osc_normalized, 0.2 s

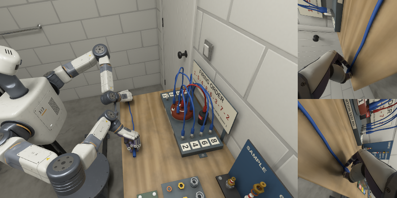R 545 -144 834, 5 -54 -84, 100 9 1, 8, tips 15 30 124, 15 63 126, 6 43 74, -10 40 66, -22 39 60. L 482 261 834, -14 67 -73, -98 -21 0, 6, tips 15 -31 124, 16 -60 126, 7 -43 74, -10 -41 66, -22 -39 60. Base. Camera 682 -582 1580, -4 74 -67, 99 -3 -10

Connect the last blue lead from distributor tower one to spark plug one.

[0.000, 0.000, 0.000, 0.000, 0.000, 0.000, 1.00, 0.001, 0.015, -0.005, 0.001, -0.023, -0.004, 0.000, 0.000, 0.000, 0.000, 0.000, 0.000, 0.000, 0.000, 0.000, 0.000, 0.000, 0.000, 0.000, 0.000, 0.000, 1.00, 0.002, -0.012, 0.000, 0.004, 0.021, -0.005, 0.000, 0.000, 0.000, 0.000, 0.000, 0.000, 0.000, 0.000, 0.000, 0.000, 0.000, 0.000]
